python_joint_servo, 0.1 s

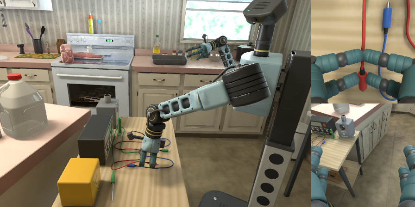R joints 21 39 26 122 -88 89 -108, 465 -269 343, 60 72 -36, 76 -65 -4, 112, tips 19 -66 131, 19 66 131, -19 66 131, -19 -66 131. L joints 33 111 -62 121 80 -53 140, 331 496 40, 14 14 -98, 49 -87 -5, 0, tips 19 6 109, 19 -7 109, -19 -12 108, -19 10 108. Torso joints 699. Base. Camera -4 1040 567, 45 -81 -39, -87 -50 4
right.servo_j([0.359, 0.687, 0.462, 2.125, -1.536, 1.561, -1.881])
right.gripper.move(0.112)
right.move_thumb(0.019, -0.066, 0.131)
right.move_index(0.019, 0.066, 0.131)
right.move_middle(-0.019, 0.066, 0.131)
right.move_ring(-0.019, -0.066, 0.131)
left.servo_j([0.573, 1.936, -1.080, 2.109, 1.400, -0.923, 2.444])
left.gripper.move(0.000)
left.move_thumb(0.019, 0.006, 0.109)
left.move_index(0.019, -0.007, 0.109)
left.move_middle(-0.019, -0.012, 0.108)
left.move_ring(-0.019, 0.010, 0.108)
torso.move(0.699)
base.move(0.000, 0.000, 0.000)

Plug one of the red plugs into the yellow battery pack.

right.servo_j([0.358, 0.686, 0.464, 2.127, -1.535, 1.562, -1.882])
left.servo_j([0.612, 2.118, -1.083, 2.223, 1.472, -0.904, 2.117])
left.move_thumb(0.019, -0.004, 0.101)
left.move_index(0.019, 0.008, 0.096)
left.move_middle(-0.019, 0.002, 0.097)
left.move_ring(-0.019, -0.003, 0.097)
